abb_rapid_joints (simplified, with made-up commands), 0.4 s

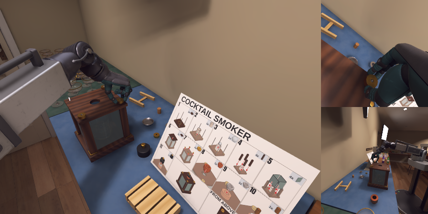R joints -21 97 154 -22 -67 39, 750 214 1081, 0 1 -100, 97 -25 0, 20, tips 14 28 122, 24 63 123, 6 64 122, -8 28 69, -16 30 59. Torso joints 706. Base. Camera 366 -294 1457, 65 52 -56, 61 -79 -2
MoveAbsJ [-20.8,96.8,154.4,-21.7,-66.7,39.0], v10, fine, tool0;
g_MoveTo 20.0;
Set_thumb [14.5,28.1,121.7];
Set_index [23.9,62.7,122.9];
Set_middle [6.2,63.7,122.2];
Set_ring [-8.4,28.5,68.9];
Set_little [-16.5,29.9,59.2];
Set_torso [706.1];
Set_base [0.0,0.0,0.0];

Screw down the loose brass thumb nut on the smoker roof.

MoveAbsJ [-25.5,96.2,221.5,-36.8,-91.8,83.2], v800, fine, tool0;
g_MoveTo 5.5;
Set_thumb [17.6,41.1,117.7];
Set_index [23.0,55.6,120.9];
Set_middle [6.2,58.6,120.2];
Set_ring [-8.4,28.3,64.0];
Set_little [-16.6,31.3,57.4];
Set_base [-0.1,-0.1,0.0];
